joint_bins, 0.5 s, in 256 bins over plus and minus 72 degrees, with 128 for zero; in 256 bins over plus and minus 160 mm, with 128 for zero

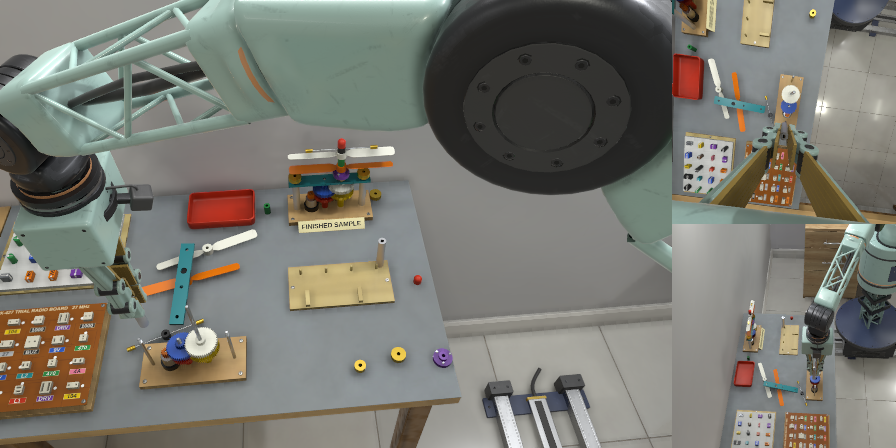R joints 55 57 59 -1 64 155, 600 -832 206, -1 0 -100, 51 86 0, 12. Torso joints 155. Base. Camera 600 -331 879, -37 -51 -78, -81 58 1

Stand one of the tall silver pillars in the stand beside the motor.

127 133 126 128 125 129 1 128 128 128 128
